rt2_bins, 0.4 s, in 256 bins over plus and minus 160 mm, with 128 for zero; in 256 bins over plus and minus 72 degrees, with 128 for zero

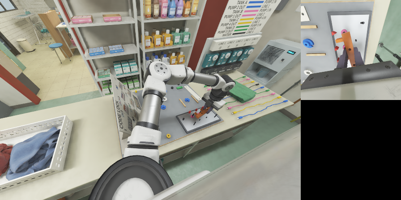R 486 -517 97, 0 1 -100, -98 -20 0, 20. Base. Camera 245 -29 629, 64 -24 -73, -36 -93 0

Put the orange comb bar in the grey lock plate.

0 116 125 125 127 128 111 232 128 128 128
